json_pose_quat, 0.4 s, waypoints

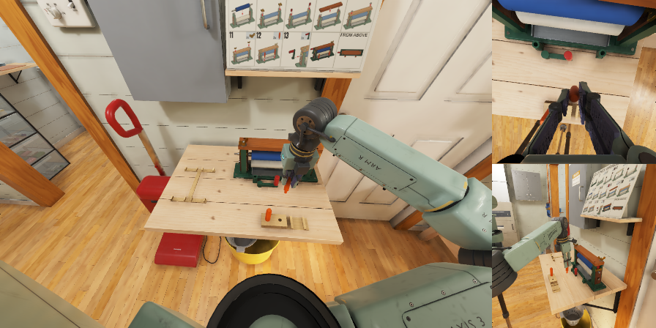R 619 28 126, 14 7 -99, 41 -91 -1, 16. Base. Head 21 43. Camera 233 30 539, 68 26 -69, 36 -93 0
{"arm": {"position": [0.619, 0.028, 0.126], "rotation": [0.021, -0.975, -0.208, -0.074], "gripper": 0.016}, "base": [0.000, 0.000, 0.000], "head": [0.369, 0.758]}

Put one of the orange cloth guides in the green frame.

{"arm": {"position": [0.715, 0.004, 0.124], "rotation": [0.004, -0.995, -0.044, -0.088], "gripper": 0.010}, "head": [0.367, 0.756]}
